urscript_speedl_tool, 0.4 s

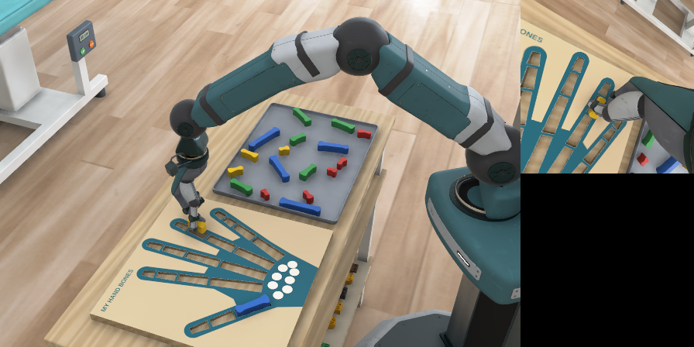R -123 956 1009, 46 80 -39, -61 60 52, 0, tips 47 46 119, 21 45 120, 5 41 64. Base. Camera 1001, 0 64 77, 100 0 0

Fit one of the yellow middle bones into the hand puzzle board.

speedl(in_tool([-0.006, 0.010, 0.010, 0.00, 0.00, 0.00]), a=5)
rq_move(255)
set_thumb([0.000, 0.000, 0.000])
set_index([0.000, 0.000, 0.000])
set_middle([0.000, 0.000, 0.000])
set_base([0.000, 0.000, 0.000])
